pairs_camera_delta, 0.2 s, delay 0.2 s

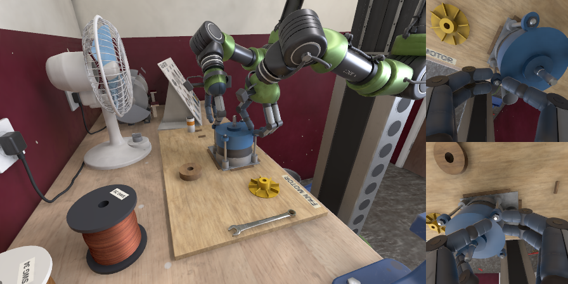R 10 -54 588, 4 92 40, -25 -37 89, 13, tips 0 -16 129, 12 15 131, -12 14 131. L 110 -27 529, -4 86 52, -62 -42 66, 13, tips 0 16 129, 12 -14 131, -12 -15 130. Base. Camera 322, -3 -90 -44

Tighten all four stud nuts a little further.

R: position x=+1 y=+3 z=+2 rotation rx=+0.0 ry=+0.0 rz=-0.1 grip=-11 thumb thumb_x=+0 thumb_y=+5 thumb_z=+0 index index_x=+0 index_y=-5 index_z=+0 middle middle_x=+0 middle_y=-5 middle_z=+0 | L: position x=+0 y=+2 z=+1 rotation rx=+0.0 ry=-0.1 rz=-0.1 grip=-11 thumb thumb_x=+0 thumb_y=-5 thumb_z=+1 index index_x=+0 index_y=+5 index_z=+0 middle middle_x=+0 middle_y=+5 middle_z=+1 | base forward=+0 left=+0 turn_left=+0.0
